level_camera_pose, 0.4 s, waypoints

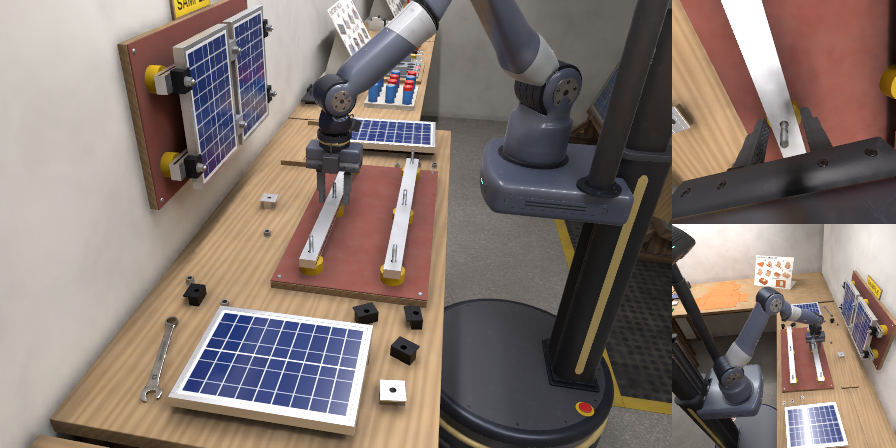R -1 548 1014, 0 100 1, 98 0 -20, 42. Base. Camera 604, 0 52 86, 100 -1 0
R500637504500600501598500480042 B500500500

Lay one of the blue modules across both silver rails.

R500619503500600500598500480042
